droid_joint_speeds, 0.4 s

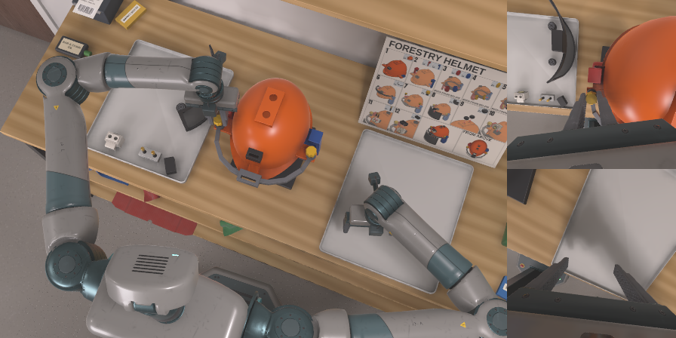R joints 72 72 -80 133 -99 88 46, 425 -360 98, 0 0 -100, 25 -97 0, 111. L joints 96 31 -88 108 97 -93 -92, 562 107 223, 0 0 -100, 18 -98 0, 26. Torso joints 703. Base. Camera 28 -255 1657, 28 15 -95, 32 -95 -6

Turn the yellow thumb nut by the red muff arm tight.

[0.01, 0.00, 0.01, 0.00, 0.01, 0.01, 0.00, 0.13, 0.00, 0.01, 0.01, 0.01, -0.01, 0.01, -0.87, 0.72, -0.004, 0.000, 0.000, 0.000]
